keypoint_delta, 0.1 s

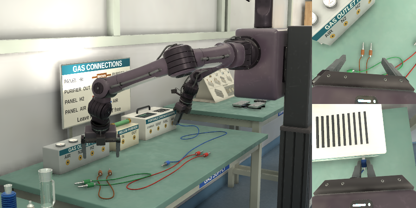R 108 519 2362, -35 91 21, 53 0 85, 14. L -205 474 1610, -5 91 42, 99 0 12, 110. Base. Camera 1307, 0 17 98, 100 0 0

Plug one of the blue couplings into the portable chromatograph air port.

R491499506504499514490499490 L499501501500499500500500500 B500500500
